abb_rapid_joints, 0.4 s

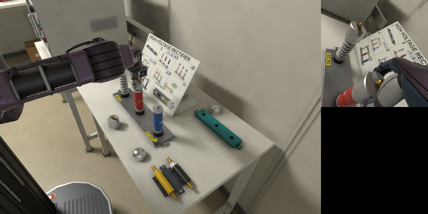R joints 97 -1 -118 76 87 -30 26, 517 178 188, 0 0 -100, 52 86 0, 48, tips 13 9 104, 20 70 106, 5 69 105, -9 36 47, -18 35 43. Torso joints 710. Base. Camera 364 -581 701, 25 71 -66, 94 -33 -1
MoveAbsJ [96.6,-1.2,-118.2,76.3,87.2,-29.5,25.9], vmax, fine, tool0;
g_MoveTo 47.7;
Set_thumb [12.7,9.2,104.4];
Set_index [20.4,69.6,105.6];
Set_middle [5.2,69.3,105.3];
Set_ring [-8.7,36.2,47.2];
Set_little [-18.2,34.8,43.1];
Set_torso [709.8];
Set_base [0.0,0.0,0.0];

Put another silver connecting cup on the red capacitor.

MoveAbsJ [96.0,-1.3,-118.5,76.1,86.3,-29.1,26.5], vmax, fine, tool0;
g_MoveTo 32.8;
Set_thumb [13.6,24.8,102.4];
Set_index [19.3,61.6,104.7];
Set_middle [5.2,62.3,104.1];
Set_ring [-9.0,35.7,46.8];
Set_little [-17.9,34.7,43.0];
Set_base [0.1,0.2,0.0];
